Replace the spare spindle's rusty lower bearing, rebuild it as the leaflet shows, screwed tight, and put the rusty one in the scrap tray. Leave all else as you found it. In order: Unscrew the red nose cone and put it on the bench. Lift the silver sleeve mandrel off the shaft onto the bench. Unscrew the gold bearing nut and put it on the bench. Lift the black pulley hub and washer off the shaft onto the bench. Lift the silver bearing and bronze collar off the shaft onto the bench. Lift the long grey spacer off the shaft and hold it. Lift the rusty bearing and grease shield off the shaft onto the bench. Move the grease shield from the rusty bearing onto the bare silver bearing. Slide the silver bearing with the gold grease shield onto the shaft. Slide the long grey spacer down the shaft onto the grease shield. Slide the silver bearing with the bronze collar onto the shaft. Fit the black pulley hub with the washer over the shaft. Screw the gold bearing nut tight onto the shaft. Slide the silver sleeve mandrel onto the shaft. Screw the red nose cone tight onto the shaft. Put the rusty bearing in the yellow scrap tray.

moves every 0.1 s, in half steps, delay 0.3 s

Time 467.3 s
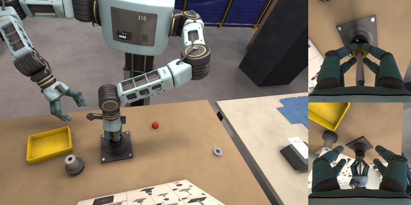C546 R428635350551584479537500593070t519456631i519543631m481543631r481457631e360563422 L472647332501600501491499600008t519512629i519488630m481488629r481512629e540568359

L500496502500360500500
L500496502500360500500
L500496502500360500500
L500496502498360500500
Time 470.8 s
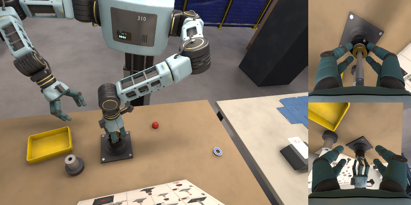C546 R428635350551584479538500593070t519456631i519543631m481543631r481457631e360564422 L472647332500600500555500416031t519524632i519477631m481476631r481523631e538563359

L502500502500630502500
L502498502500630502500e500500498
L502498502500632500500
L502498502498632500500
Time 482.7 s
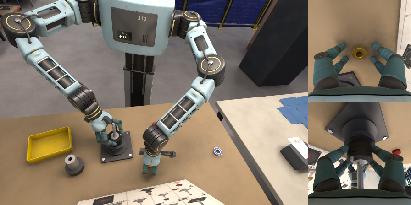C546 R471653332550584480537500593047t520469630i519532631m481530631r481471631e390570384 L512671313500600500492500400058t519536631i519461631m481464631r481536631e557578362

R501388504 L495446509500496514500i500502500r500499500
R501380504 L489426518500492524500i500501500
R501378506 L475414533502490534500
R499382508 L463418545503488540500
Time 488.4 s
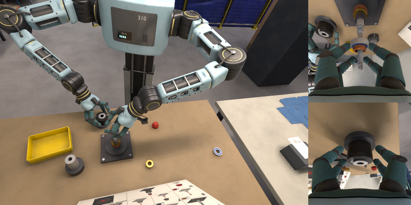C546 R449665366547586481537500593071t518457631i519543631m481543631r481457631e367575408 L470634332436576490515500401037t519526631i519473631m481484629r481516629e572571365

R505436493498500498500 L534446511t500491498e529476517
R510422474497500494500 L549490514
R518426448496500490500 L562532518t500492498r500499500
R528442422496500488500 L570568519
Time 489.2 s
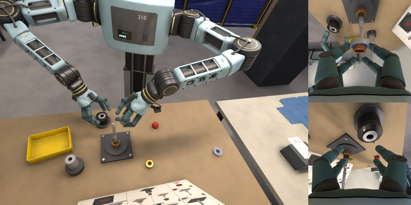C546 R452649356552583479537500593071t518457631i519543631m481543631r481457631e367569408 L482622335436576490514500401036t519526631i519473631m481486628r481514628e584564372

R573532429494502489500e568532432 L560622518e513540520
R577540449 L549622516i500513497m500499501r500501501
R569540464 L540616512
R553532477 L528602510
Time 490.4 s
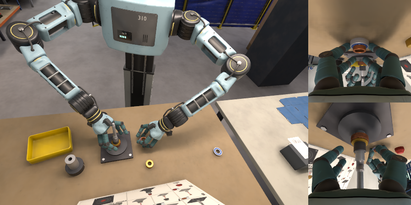C546 R475657331559577476538500593071t518457631i519543631m481543631r481457631e389578386 L501668340436576491514500401037t519526631i519473631m481484629r481516629e589583380

Lt500492498i501514496m500503499r500497499
Li501515496m500504499r500496499
Li501514496m500502499r500498499
R498498502 Lt500493498i501513497
Li501512498m500498501r500502501
Lt500494499
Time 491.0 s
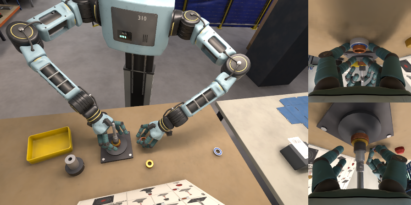C546 R475657331559577476538500593071t518457631i519543631m481543631r481457631e389578386 L501668340436576491514500401036t519526631i519473631m481485628r481514628e589583380

Lt500493499
Li501512497
hold
Rt500507500i500494500m500493500r500507500 L498502502t500495499i500509498
Rt500513500i500488500m500487500r500513500 Lt500498500i500503500
Rt500513500i500488500 Lt500501500i500499500m500499500r500501500
Rt500512500i500488500m500488500r500512500 Lt500503500i500497500m500497500r500503500
Rt500512500i500488500m500488500r500512500 Lt500505500i500494500m500494500r500506500
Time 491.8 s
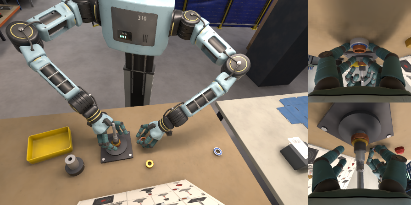C546 R474657331559577476538500593064t518460631i519541631m481540631r481460631e388578386 L501668340436576491514500401037t519526631i519473631m481484629r481516629e589583380

Rt500511500i500488500m500488500r500512500 Lt500512500i500487500m500483502r500517502
Lt500513500i500485500m500484502r500516502
Rt500505499i500491498m500491498r500509498 Lt500512499i500486499m500487501r500513501
Rt500512496i500480493m500481493r500519493 Lt500507499i500489499r500507500
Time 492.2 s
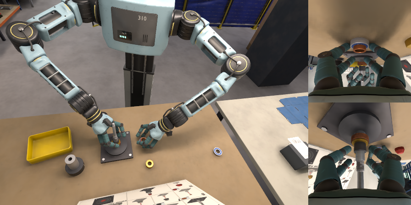C546 R474657331559577476538500593034t518476631i519526631m481526631r481474631e388578386 L501668340436576491514500401042t518529631i519471631m481480629r481520629e589583380

Rt500519492i500470486m500473487r500527487
Rt500520492i500470485m500476488r500524488 Lt500498500i500503500m500501500r500499500
Rt500521491i500468484r500516491 Lt500489500i500518499m500513498r500487498
Rt500520492i500469485m500486493r500514493 Lt500480498i500531496m500525494r500475494
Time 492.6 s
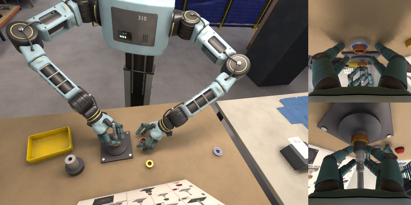C546 R474657331559577476538500593022t518481630i519520631m481510628r481490628e388578386 L501668340436576491514500401069t518543630i519458630m481466631r481534631e589583380

Rt500519493i500470486 Lt500476496i500536492m500530491r500470491
Rt500518493i500471487m500488494r500512494 Lt500486498i500519496m500513497r500487497
R500490502t500517493i500472487 Lt500491499i500510498m500506500r500493500
R498478502t500516494i500473488m500490495r500510495 Lt500498501i500500501m500491505r500509505
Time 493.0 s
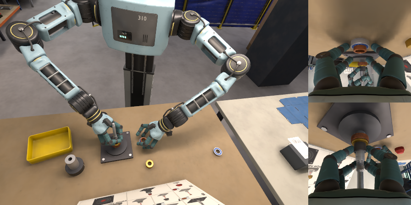C546 R474657331559577476538500593021t518482630i519520631m481505626r481495626e388578386 L501669340436577491514500401038t518529630i519475629m481481628r481519628e589583380

R498454502i500474489m500491495 L499496504t500502501i500495501m500486505r500513505
R499430504t500515495i500475490m500491496r500509496 L499494504i500496501
R501408504i500476490m500492496r500508496 L496482503
R501396504t500514495 L494468499t500505500i500492501m500485501r500516501
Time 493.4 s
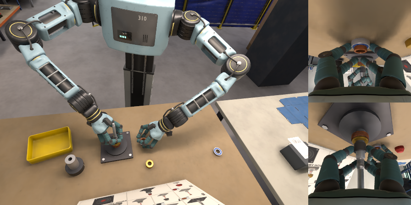C546 R474655331559577476538500593021t518482630i519520631m481506626r481494626e388577386 L501668340436576491514500401038t518529630i519475630m481487628r481512628e589583380

R501392504i500477491m500493497r500507497 L477446494t500506501i500492501m500486501r500515501
R499390504t500513496i500478492m500494498r500506498 L458432489t500505500
R497390505t500512496i500479492m500495498r500505498 L428434480m500494500
R491394506i500480492m500496498r500504498 L406450473r500503500
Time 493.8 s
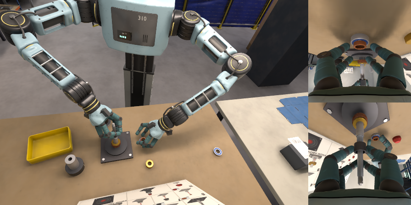C546 R474639331559577475538500592022t518482630i519520631m481506626r481494626e385570387 L500665339436576491514500401047t518533631i519469631m481473631r481527631e590582380

R474406512t500511496i500482493m500497498r500503498e474460525 L392480473e417496439
R453424522t500510497i500483494m500498499r500502499 L393506477e408512444
R427448534t500509497i500484494m500499499r500501499 L404524485e412520456
R404472544 L423532490
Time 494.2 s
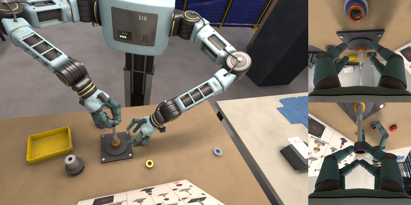C546 R474621332559577475538500592022t518482631i519520631m481506627r481494627e382562390 L488655336436577491514500401055t518536631i519464631m481464631r481535631e585579375

R390494549 L447526497
R385508550 L469516499
R387518549t500511496i500482493m500496498r500504498 L486508502
R392518546500498500500
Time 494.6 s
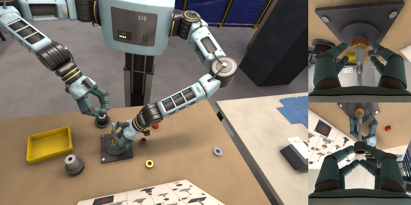C546 R461612337559577475538501592022t518482631i519520631m481507627r481493627e373558399 L472659332436577491514500401056t518536631i519464631m481464631r481536631e570581367

R411516539
R436512531i500481493
R464508518i500480493
R485504509t500512496m500496499
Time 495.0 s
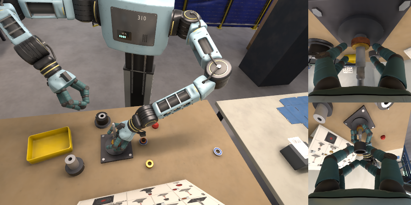C546 R441615345560576475538501593022t518482631i519520631m481507626r481493627e362562416 L469661332436577491514500401056t518536631i519464631m481464631r481536631e566583365

hold
hold
L502498502
Rt500511496i500482493r500503499
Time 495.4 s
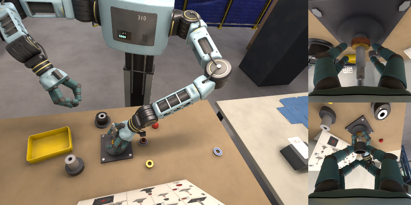C546 R435616347560576475537500593022t518482631i519520631m481506627r481493627e360564424 L469661332436577491514500401056t518536631i519464631m481464631r481536631e566583365

Rt500510496m500498498
Rt500510497i500483494m500498499r500502499
hold
Ri500481493m500497499r500504499
Rt500511496
hold
Ri500482494r500502499
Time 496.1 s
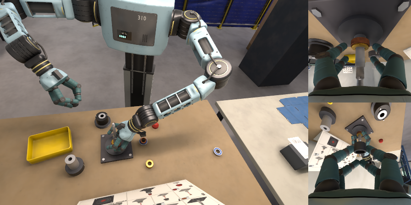C546 R435616347560576476537500593022t518482631i519520631m481507627r481493627e360564424 L469661332436577491514500401056t518536631i519464631m481464631r481536631e566583365

Rt500510497i500483494m500498499
Lt500488500i500512500m500512500r500488500
Rt500509497i500484494m500499499r500501499
Rm500499500 Lt500498500i500502499m500502500r500498499
Lt500495499i500509498m500509498r500491498
R505498503t500510497i500483494m500498499r500502499 Lt500487496i500521493m500520494r500480494
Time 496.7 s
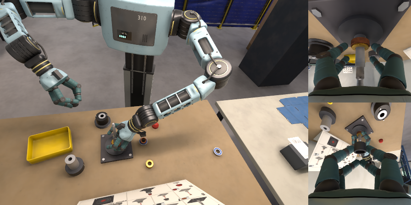C546 R435616347560576476537500593022t518482631i519520631m481507627r481493627e360564424 L469661332436577491514500401045t518530631i519469632m481469631r481531632e566583365

Lt500477493i500533487m500533487r500467487
L502496502t500478493m500526489
L502490502m500514494r500486494
L503476504t500482495i500526491m500503499r500497499
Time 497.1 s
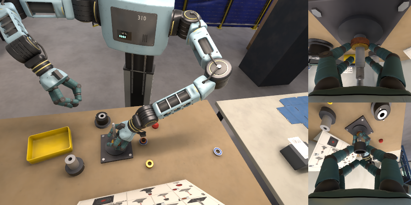C546 R435616347560576476537500593022t518482631i519520631m481507627r481493627e360564424 L469661332436577491514500401036t518527630i519474631m481484628r481516628e566583365

L503458504t500486496i500521493m500499501r500501501
L501436504t500489497i500518495m500496502r500504502
L501414504t500490498i500515496m500494503r500506503
L503398504t500492499i500513497m500493503r500507503
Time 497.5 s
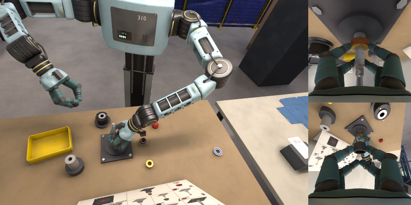C546 R435616347560576476537500593022t518482631i519520631m481507627r481493627e360564424 L469659332436576491514500401035t518526630i519474631m481494625r481506625e567582365

L501390504i500512497m500494502r500506502
L502388502t500492499e516448501
L500386502t500493499m500497501r500503501e510446500
L501390504502504500500
